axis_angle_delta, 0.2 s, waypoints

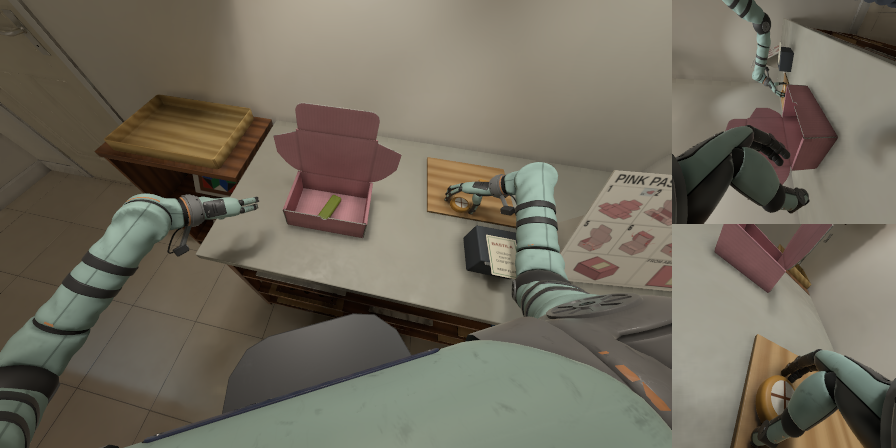R 430 -526 823, 1 0 -100, 83 56 0, 69, tips 13 -2 105, 18 79 106, 3 80 105. L 492 115 932, 63 -24 -74, 13 97 -20, 41, tips 13 -13 105, 18 -66 105, 3 -67 105. Base. Head -14 53. Camera 107 -19 1397, 51 -15 -85, -25 -97 2

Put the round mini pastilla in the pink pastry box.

right position: 0.0 0.0 0.0; gripper: 6.2; thumb: 0.0 0.3 0.0; index: 0.0 -0.4 0.0; middle: 0.0 -0.5 0.0
left position: 0.0 0.0 0.0; rotation: -0.54 0.84 0.02 0.1; gripper: 4.2; thumb: 0.0 0.0 0.0; index: 0.0 0.0 0.0; middle: 0.0 0.0 0.0
base: 0.0 0.0 0.0
